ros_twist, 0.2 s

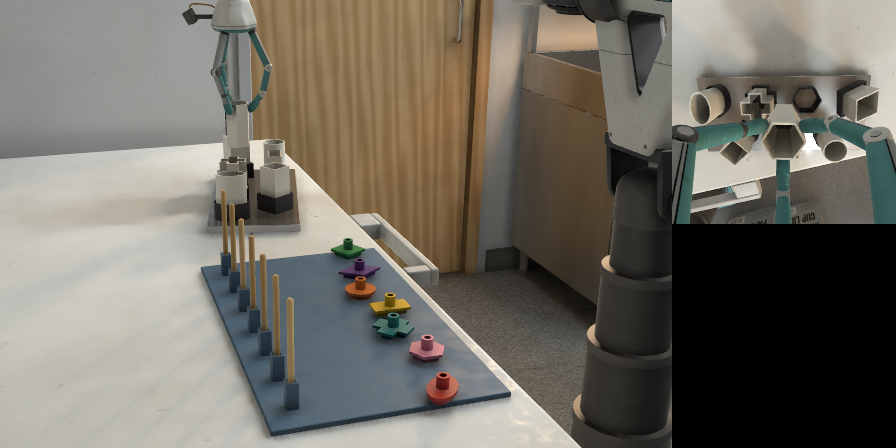R 487 -619 1056, 0 0 -100, -74 -67 0, 37, tips 0 -25 199, 21 13 199, -23 12 199. Base. Camera 903 1022 1425, -33 -88 -34, -94 35 0

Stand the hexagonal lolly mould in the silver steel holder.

twist: {linear: {x: -0.008, y: -0.098, z: -0.141}, angular: {x: 0.00, y: 0.00, z: 0.00}}
gripper: {position: 0.022}
thumb: {thumb_x: 0.000, thumb_y: 0.000, thumb_z: 0.000}
index: {index_x: 0.000, index_y: 0.000, index_z: 0.000}
middle: {middle_x: 0.001, middle_y: 0.006, middle_z: 0.004}
cmd_vel: {linear: {x: 0.000, y: 0.000}, angular: {z: 0.00}}
